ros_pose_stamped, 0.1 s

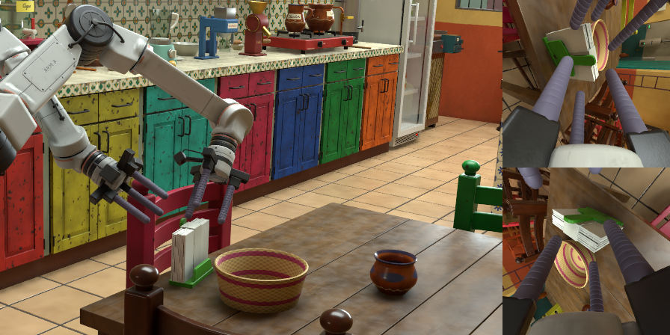R 500 -460 917, -63 -16 -76, 16 93 -32, 76. L 425 -388 927, 21 -86 -47, 11 -45 88, 59. Camera -951 -1524 1448, 82 53 -23, 55 -83 5
right_pose: {position: {x: 0.5004, y: -0.4604, z: 0.9171}, orientation: {x: -0.128, y: -0.930, z: 0.128, w: 0.321}}
right_gripper: {position: 0.0756}
left_pose: {position: {x: 0.4248, y: -0.3880, z: 0.9269}, orientation: {x: 0.851, y: 0.102, z: 0.063, w: 0.512}}
left_gripper: {position: 0.0595}

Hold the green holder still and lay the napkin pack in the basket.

right_pose: {position: {x: 0.5000, y: -0.4610, z: 0.9163}, orientation: {x: -0.128, y: -0.930, z: 0.128, w: 0.320}}
left_pose: {position: {x: 0.4250, y: -0.3891, z: 0.9265}, orientation: {x: 0.851, y: 0.102, z: 0.063, w: 0.512}}
